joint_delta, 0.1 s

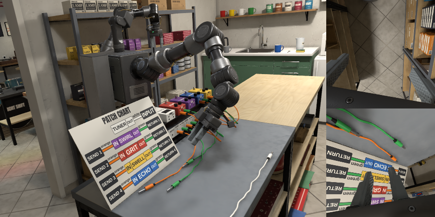R joints -35 125 -87 90 -8 51 -77, -74 -730 145, -59 29 -75, -39 -92 -4, 28. L joints 148 18 -137 79 -84 56 130, 528 285 405, 0 0 -100, 0 100 0, 110. Torso joints 711. Base. Camera -679 -1401 576, 55 77 -31, 79 -60 -9

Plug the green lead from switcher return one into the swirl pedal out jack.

R482453476550540291398500 B500500500
